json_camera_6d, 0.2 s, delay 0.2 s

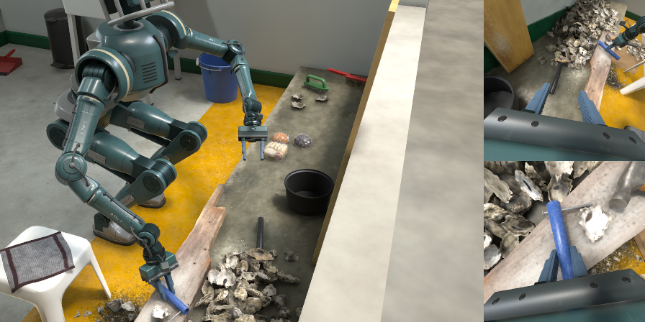R -235 417 1577, 23 92 32, -72 38 -59, 23. L 44 -15 1897, 2 94 -34, -100 0 -4, 55. Camera 1453, 2 -83 -55
{"right": {"position": [-0.235, 0.417, 1.577], "rotation": [0.661, 0.095, -0.745, -0.715, 0.381, -0.586], "gripper": 0.023}, "left": {"position": [0.044, -0.015, 1.897], "rotation": [0.037, -0.339, -0.940, -0.999, 0.003, -0.040], "gripper": 0.055}}

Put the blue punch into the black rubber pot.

{"right": {"position": [-0.229, 0.391, 1.564], "rotation": [0.660, 0.096, -0.745, -0.716, 0.381, -0.585], "gripper": 0.000}, "left": {"position": [0.044, -0.015, 1.897], "rotation": [0.037, -0.339, -0.940, -0.999, 0.003, -0.040], "gripper": 0.055}}
